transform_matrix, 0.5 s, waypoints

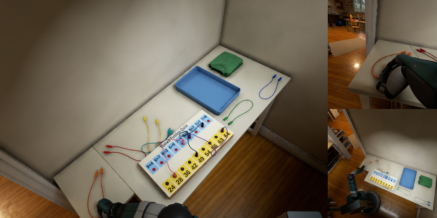R 646 -175 3, 44 30 -85, 57 -82 0, 0, tips 18 39 107, 19 50 109, 6 45 63. Base. Camera 248 27 1098, 8 -61 -79, -100 -2 -8
matrix: 0.694 0.573 0.436 0.646 0.486 -0.820 0.304 -0.175 0.531 0.001 -0.847 0.003; gripper: 0.000; thumb: 0.018 0.039 0.107; index: 0.019 0.050 0.109; middle: 0.006 0.045 0.063
base: 0.000 0.000 0.000

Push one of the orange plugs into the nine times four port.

matrix: 0.694 0.574 0.435 0.646 0.487 -0.819 0.303 -0.173 0.530 0.002 -0.848 0.003; gripper: 0.023; thumb: 0.017 0.020 0.108; index: 0.016 0.073 0.107; middle: 0.006 0.044 0.075
